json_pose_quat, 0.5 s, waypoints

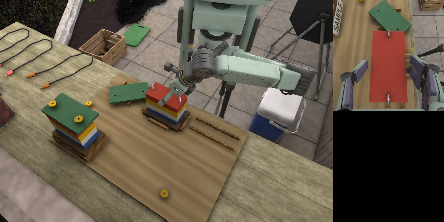R 494 -143 148, -17 -47 -87, -94 34 0, 90. Base. Camera 1076 -22 824, -59 -13 -80, -21 98 0
{"arm": {"position": [0.494, -0.143, 0.148], "rotation": [0.210, 0.554, -0.792, 0.149], "gripper": 0.090}, "base": [0.000, 0.000, 0.000]}

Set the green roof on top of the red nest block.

{"arm": {"position": [0.494, -0.143, 0.172]}}
